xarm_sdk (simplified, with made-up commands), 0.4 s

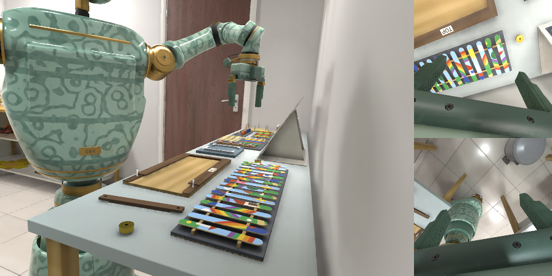R 529 -355 324, 0 0 -100, 0 -100 0, 110. L 337 441 228, 0 0 -100, 0 100 0, 110. Base. Camera 929 -138 240, -80 58 -16, 58 81 5
right.set_servo_cartesian([528.5, -354.7, 324.4, -180.0, 0.0, 0.0])
right.set_gripper_position(850)
left.set_servo_cartesian([336.8, 441.2, 228.1, 180.0, -0.1, -180.0])
left.set_gripper_position(850)
base.move(0.0, 0.0, 0.0)

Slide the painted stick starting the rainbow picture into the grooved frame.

right.set_servo_cartesian([528.5, -355.0, 324.3, -180.0, 0.0, 0.0])
left.set_servo_cartesian([336.8, 440.8, 228.3, 180.0, 0.0, -180.0])
base.move(-0.1, 67.7, -5.9)
